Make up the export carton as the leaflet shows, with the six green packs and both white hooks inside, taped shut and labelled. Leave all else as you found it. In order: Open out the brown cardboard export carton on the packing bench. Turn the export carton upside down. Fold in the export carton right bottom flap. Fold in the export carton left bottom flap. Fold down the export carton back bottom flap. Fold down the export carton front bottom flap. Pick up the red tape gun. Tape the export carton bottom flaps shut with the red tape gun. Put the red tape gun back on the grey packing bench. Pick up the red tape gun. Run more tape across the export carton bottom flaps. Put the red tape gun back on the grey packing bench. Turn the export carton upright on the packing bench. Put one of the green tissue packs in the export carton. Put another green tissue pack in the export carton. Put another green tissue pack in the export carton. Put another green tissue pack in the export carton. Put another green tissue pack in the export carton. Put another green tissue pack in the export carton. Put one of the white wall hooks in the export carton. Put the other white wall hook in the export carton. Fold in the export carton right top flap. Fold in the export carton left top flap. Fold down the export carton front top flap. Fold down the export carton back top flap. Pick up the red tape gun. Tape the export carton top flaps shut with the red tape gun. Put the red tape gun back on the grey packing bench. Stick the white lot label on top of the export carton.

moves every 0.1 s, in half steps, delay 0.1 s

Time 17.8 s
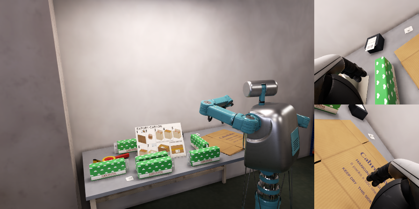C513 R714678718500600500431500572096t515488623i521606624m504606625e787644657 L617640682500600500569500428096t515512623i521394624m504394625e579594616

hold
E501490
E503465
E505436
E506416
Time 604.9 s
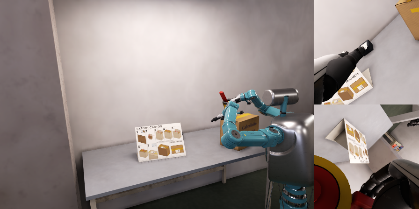C513 R643602701448508585422536448016t513528624i523557625m507561625e735626705 L607633616497600509534509406030t555396575i527356597m504347602e592619528

R494504497500500498500
R491508493505500492500
R481514488510500483500
R475520484514500477500
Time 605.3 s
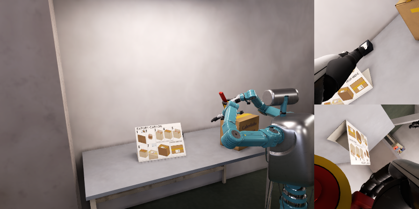C513 R642603700448508585424540449016t513528624i523557625m507561625e733625704 L607633616497600509534509406030t555396575i527356597m504347602e592619528

R472522481519500474500
R470524481519500472500
R470526481519500472500
R472528481519500472500
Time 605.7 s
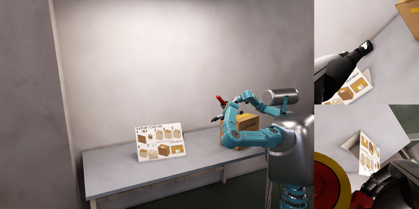C513 R637607696449507586434560456016t514528624i523558625m507560625e725620701 L607633616497600508534509406030t555396575i527356597m504347602e592619528

R474530481519500472500
R476532482519500472500
R475532484517500471500
R477532486514500475500
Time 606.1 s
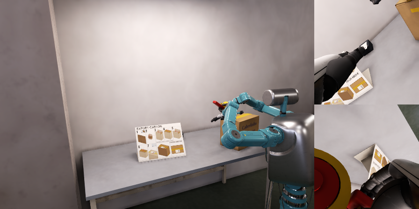C513 R631614692450505587450580467016t517528624i523558625m507560625e717616696 L607633616497600508534509406030t555396575i527356597m504347602e592619528

R483524488512500483500
R491514493507500491500
R496506498502500496500
hold
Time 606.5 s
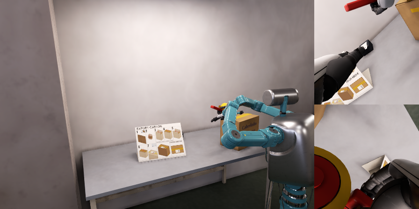C513 R627619690451504587462589475016t518528624i523558625m506560625e711614692 L607633616497600508534509406030t555396575i527356597m504347602e592619528

R500500500t510530488i498485494
hold
R500500500t509527490i498486495m499488494
R496506498502500500500t507521493i498489496m499492496
R494514495505500494500t505517495i498491497m499494497
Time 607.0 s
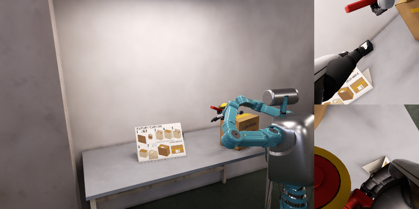C513 R627619690451504587463590475016t518528624i524559626m506560625e711614692 L607633616497600509534509406030t555396575i527356597m504347602e592619528

R491524493509500485500t504514497i498492498m499495498
R485532491514500479500t503512497i499493498m500496498
R483538488516500475500t502510498i499494498m500497499
R483540486519500474500t502509498
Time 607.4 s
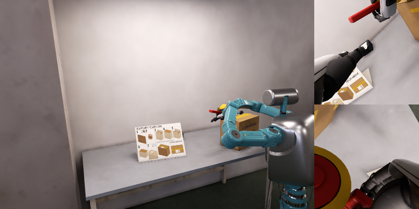C513 R624625688452503588475595483017t518528624i524559626m506561625e707614689 L607633616497600508534509406030t555396575i527356597m504347602e592619528

R485538489519500474500t501508498i499494498m500497499
R489536491516500475500i499494498e474494473
R491532493514500477500t501507498e478486474
R492528495512500479500i499494498m500498499e482480474
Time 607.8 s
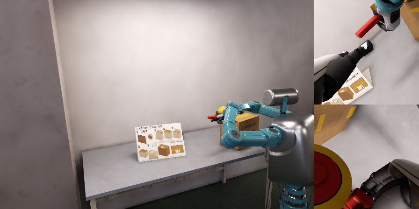C513 R621633686452500588494600496018t518528624i524560626m506561625e701614683 L607633616497600508534509406030t555396575i527356597m504347602e592619528

R496520498509500485500t500506499
R498512498507500491500i499494498
Rt499506499
R500502498500500498500
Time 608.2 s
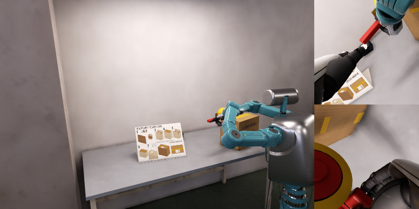C513 R620637686452499588504600503018t518528624i524561626m506561625e698612679 L607633616497600508534509406030t555396575i527356597m504347602e592619528

R500500498
Rt498506498
Rt498508498i499493498m500497499
Rt498515496i498489497m499494498
R500498500502500498500t499522493i497485495m499490496
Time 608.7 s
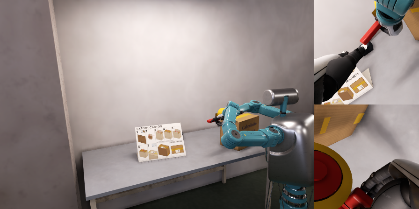C513 R620638685452499588504600503018t518528624i524561626m506561625e698612679 L607633616497600508534509406030t555396575i527356597m504347602e592619528

Rt499523492m499489495
Ri497485494
hold
hold
R500500498502500496500
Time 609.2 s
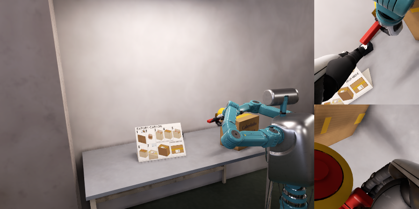C513 R620638685452499588505600503016t517529624i523561626m506560625e698612678 L607633616497600509534509406030t555396575i527356597m504347602e592619528

R498500498505500490500
R496500496509500485500
R496500496514500481500t498522492
R496498496512500483500
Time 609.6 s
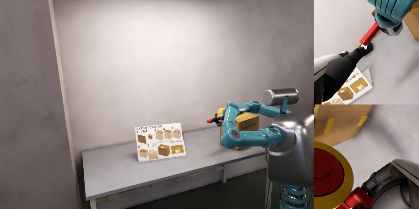C513 R620638685452499588511599507016t518530624i523561626m505560625e696612676 L607633616497600508534509406030t555396575i527356597m504347602e592619528

R496494498509500487500
R498492498505500492500t495521493i498483494m500491496
R500492498
R500494498
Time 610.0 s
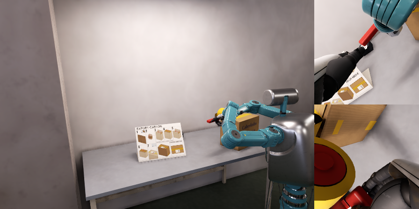C513 R619637684452498588520597513016t520530624i523562626m505559625e694611673 L607633616497600508534509406030t555396575i527356597m504347602e592619528

R500494500t493521493
hold
Rt492521492m500493496
hold
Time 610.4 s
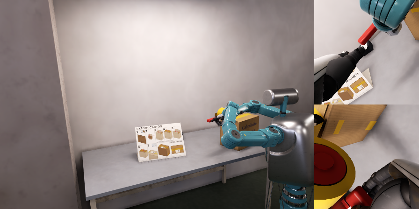C513 R619636684452498588520597513016t519530624i522562626m505559624e694610673 L607633616497600509534509406030t555396575i527356597m504347602e592619528

hold
R500498498t491521493
R500496498
R500494498t490521492i499482494
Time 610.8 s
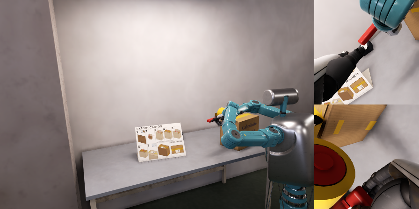C513 R619636684452498588520597513016t519530624i522562626m505559624e694610673 L607633616497600508534509406030t555396575i527356597m504347602e592619528

R500492498
R500492496
R500492496502500496500
R500492498
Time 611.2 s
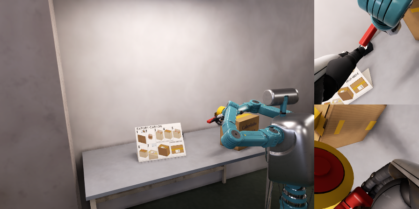C513 R619635684452498588520597513016t516530624i524561626m506560625e694610673 L607633616497600508534509406030t555396575i527356597m504347602e592619528

Rt493521492i497484494m500491496
hold
hold
R500500500
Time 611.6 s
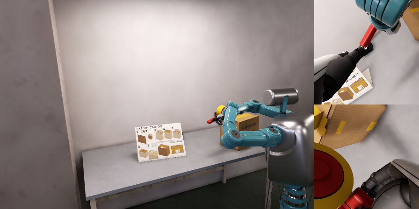C513 R619634683452498588521597513016t515530624i523561626m506561625e694609672 L607633616497600508534509406030t555396575i527356597m504347602e592619528

R500504500
R498510498
R498514498
R498516498
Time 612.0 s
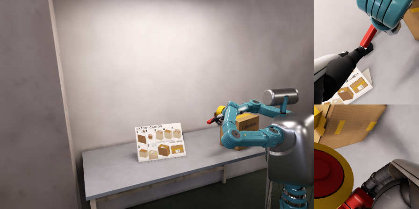C513 R619635683452498588520597514016t515530624i523561626m506561625e693610672 L607633616497600508534509406030t555396575i527356597m504347602e592619528

R498516498
R496516496
R494516495
R492516495
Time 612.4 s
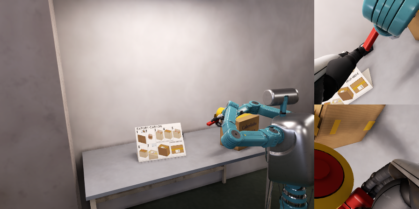C513 R618639683452498588521597513016t515530624i523561626m506561625e692612672 L607633616497600508534509406030t555396575i527356597m504347602e592619528

R492514495
R493514493
R491514493
R491512493
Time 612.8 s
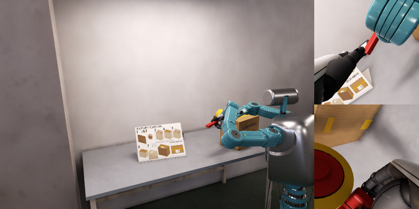C513 R617643682452498588520597514016t515530624i523561626m506561625e691614670 L607633616497600508534509406030t555396575i527356597m504347602e592619528

R491510493
R493510493e494520495
R492510495e492524495
R494508495
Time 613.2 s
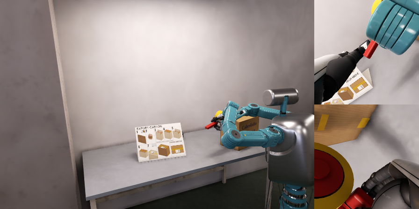C513 R615646680452498588520597514016t515530624i523561626m506561625e689617668 L607633616497600509534509406030t555396575i527356597m504347602e592619528

R496504496
hold
hold
hold
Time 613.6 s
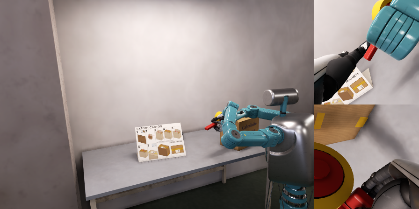C513 R614647680452498588520597513016t515530624i523561626m506561625e688619668 L607633616497600509534509406030t555396575i527356597m504347602e592619528

R500502500
R500506500
R500510500
R502514500
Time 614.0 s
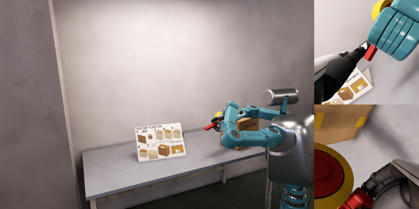C513 R614648680452498588520597513016t515530624i523561626m506561625e688620668 L607633616497600509534509406030t555396575i527356597m504347602e592619528

R502518500
R500518500
R500518500
R502516500e500520504
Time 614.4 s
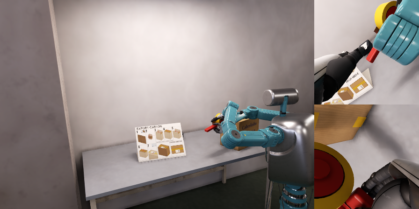C513 R614652680452498588520597514016t515530624i523561626m506561625e688622668 L607633616497600508534509406030t555396575i527356597m504347602e592619528

R504514502e501522506
R506508505e505514509
R508502503e505510509
R510500503e505502509
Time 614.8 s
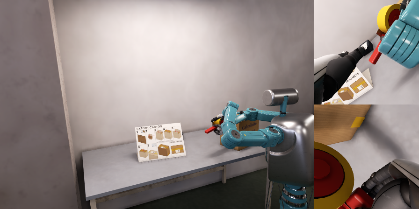C513 R614655681452498588520597513016t515530624i523561626m506561625e688626669 L607633616497600509534509406030t555396575i527356597m504347602e592619528

R508500505
R507498507
hold
hold
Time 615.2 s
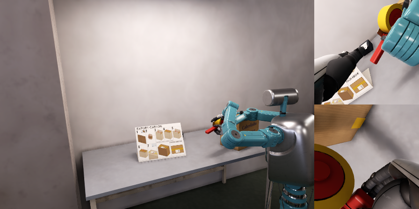C513 R615655681452498587520597514016t513529624i523561626m506561625e689626671 L607633616497600509534509406030t555396575i527356597m504347602e592619528

Rt497521493m500492497
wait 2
R502498502
R500500500
R496502498
R492504495t499521493i498483494
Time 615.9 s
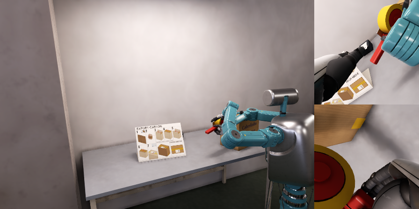C513 R615655681452498588520597513016t512529624i523561626m506561625e689626671 L607633616497600509534509406030t555396575i527356597m504347602e592619528

R492508495
R496512496
R498516498
R500516500
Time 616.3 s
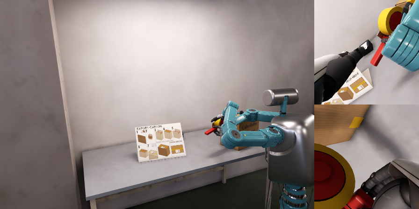C513 R614658680452498588521597514016t512529624i524561626m506561625e688627669 L607633616497600508534509406030t555396575i527356597m504347602e592619528

R502514500
R506512503e503516506
R508508505e505520509
R508502505t500521493e509516511
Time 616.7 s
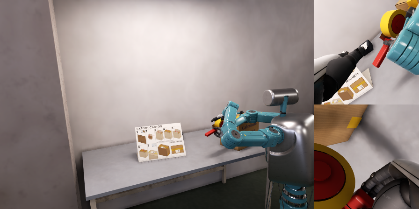C513 R615661681452498588521597513016t512529624i524561626m506561625e688630669 L607634616497600509534509406030t555396575i527356597m504347602e592619528

R508500505e505506509
hold
R506498505
hold
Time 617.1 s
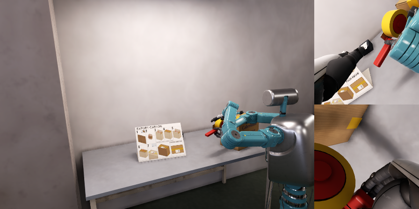C513 R615661681452498587520597514016t513529624i524561626m506561625e689632671 L607634616497600509534509406030t555396575i527356597m504347602e592619528

hold
hold
R502494504500500502500t501521493i497483493
R502488502498500504500
R502482502495502510500
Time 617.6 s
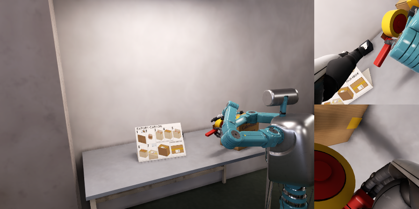C513 R616661681451498587519597513016t513529624i524561626m506561625e689632671 L607634616497600509534509406030t555396575i527356597m504347602e592619528

R500476502491502513500
R500474502488500517500
R500474500488500519500
R504476502486500523500
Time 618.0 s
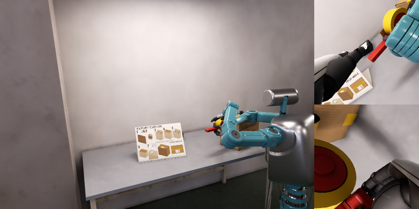C513 R616657681452499588510599506017t516529624i523562626m506559625e691631674 L607633616497600509534509406030t555396575i527356597m504347602e592619528

R509476507483500527500e525488533
R513480509483500529500e533482537
R517480510481500528500e535490537
R517482510481500528500e537502538
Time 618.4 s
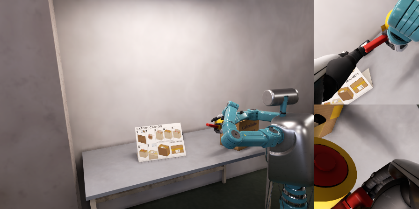C513 R617652683452501588490599494017t517529624i523562626m506559624e696629681 L607633616497600509534509406030t555396575i527356597m504347602e592619528

R515484511483500527500t495522492i498481493m500495498
R509474507486500523500
R504460502486500521500
R494444495488500517500
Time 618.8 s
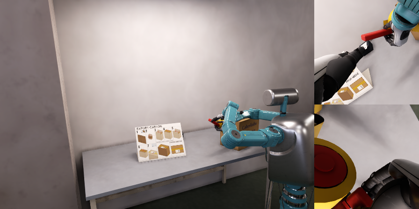C513 R620648685452503588470593480017t517529624i524562626m506559625e703630688 L607634616497600508534509406030t555396575i527356597m504347602e592619528

R491434493493500513500
R494424495493500513500
R504418500491500515500
R515414509491500515500
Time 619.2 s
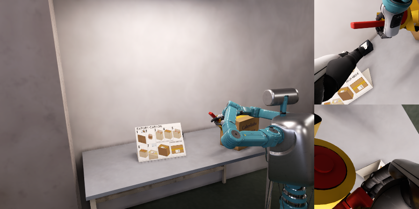C513 R619635684451504587458587472017t517529624i525562626m506559625e704626688 L607634616497600509534509406030t555396575i527356597m504347602e592619528

R523410514490500517500
R527406517490500517500
R528404519488500517500
R528404519488500517500t494521493
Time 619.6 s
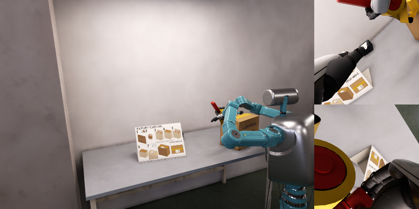C513 R623616686451505587447577465017t517529624i525562626m507559625e709619691 L607633616497600509534509406030t555396575i527356597m504347602e593619528

R528406519490500519500
R530408519490500519500
R534412519488500519500
R542418526486500523500
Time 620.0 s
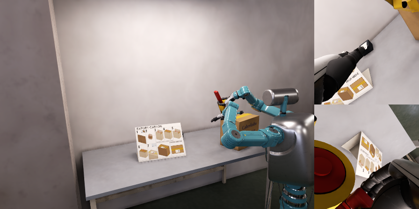C513 R629596690450507586437566458017t515529624i525561626m507560625e714613693 L607633616497600509534509406030t555396575i527356597m504347602e593619528

R551428533486500525500
R560440540483500527500
R564446544481500528500
R566450544481500530500
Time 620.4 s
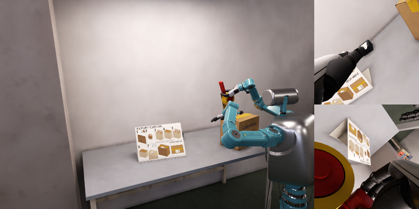C513 R640580697448508585427547451016t514529624i525561626m507560625e722611697 L607633616497600509534509406030t555396575i527356597m504347602e593619528

R566450544481502530500t498522492
R568450545481502530500
R568448545483502529500
R570450543486504523500
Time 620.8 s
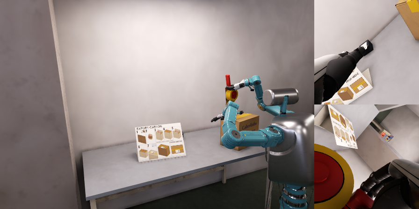C513 R654570707447509584418521446016t513529624i525560626m507560625e733615703 L607633616497600509534509406030t555396575i527356597m504347602e593619528

R574450543488508517500
R580452542493512511500
R584454542496514504500t501522492m499493497
R584454542496516502500
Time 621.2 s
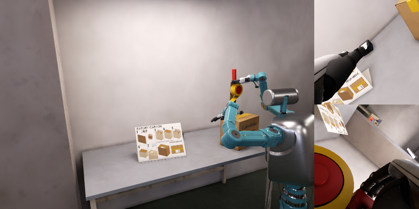C513 R670560717450509586414504449016t513529624i525560626m507560625e742614704 L607633616497600509534509406030t555396575i527356597m504347602e592619527

R584454542498518500500
R584454542498518500500
R586454542498518500500
R586454542498518500500t502522493
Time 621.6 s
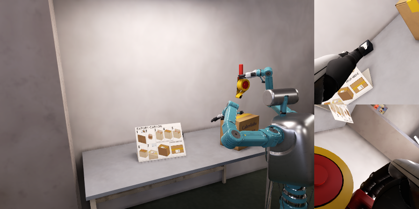C513 R689550727460511591408502460016t513529624i525560626m506560625e750607703 L607633616497600509534509406030t555396575i527356597m504347602e593619528

R584454542498518500500
R579456540496518500500
R573460535498516500500
R556468527500512500500
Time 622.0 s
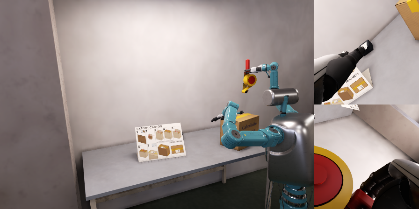C513 R707541737472514595404501472016t513528624i525560626m506560625e757599700 L607633616497600509534509406030t555396575i527356597m504347602e593619528

R537480518500508500500t503523493
R517490508
R506496501500502500500
hold
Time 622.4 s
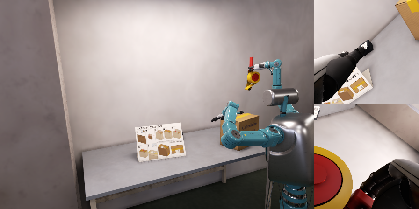C513 R717536741478514597402501478016t514528624i525560626m506560625e759595698 L607633616497600508534509406030t555396575i527356597m504347602e593619528

hold
hold
B502504500
B505510499
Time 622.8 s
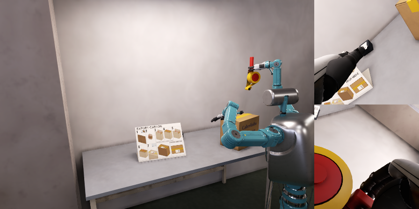C513 R717536741479514597402501478016t514528624i525560626m506560625e759595698 L607633616497600508534509406030t555396575i527356597m504347602e593619528

R494498497 B509518499
B514525499
B517532498
Rt503523493i496483493 B520537497
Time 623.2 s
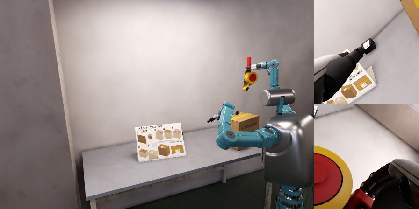C513 R707536739479514597402500478016t514528624i525560626m506560625e751595696 L598633614497600508534509406030t555396575i527356597m504347602e584619526

B523543497
B525548497
B527552497
B530555497
